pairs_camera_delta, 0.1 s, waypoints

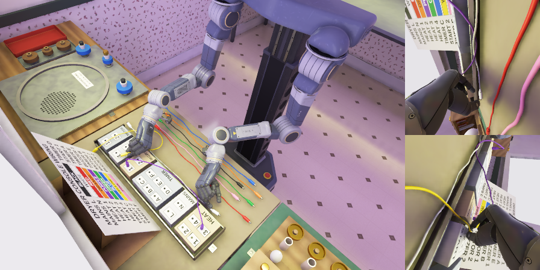R -282 67 1031, -79 57 21, 39 73 -56, 0, tips 15 37 125, 16 55 126, 7 44 74, -9 40 66, -21 39 60. L 41 240 951, 40 92 4, 83 -38 41, 11, tips 15 -29 125, 15 -65 126, 7 -44 75, -10 -40 66, -21 -39 59. Base. Camera 920, 7 -62 -78

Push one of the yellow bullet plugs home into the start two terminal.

R: position x=+0 y=-1 z=-1 thumb thumb_x=+2 thumb_y=+15 thumb_z=-5 index index_x=+2 index_y=-16 index_z=-6 middle middle_x=+0 middle_y=+0 middle_z=-2 ring ring_x=+0 ring_y=+1 ring_z=-2 little little_x=+1 little_y=+0 little_z=-2 | L: position x=+0 y=+0 z=+0 grip=+1 thumb thumb_x=+0 thumb_y=+0 thumb_z=+0 index index_x=+0 index_y=+0 index_z=+0 middle middle_x=+0 middle_y=+0 middle_z=+0 ring ring_x=+0 ring_y=+0 ring_z=+0 little little_x=+1 little_y=+0 little_z=+0 | base forward=+0 left=+0 turn_left=+0.0
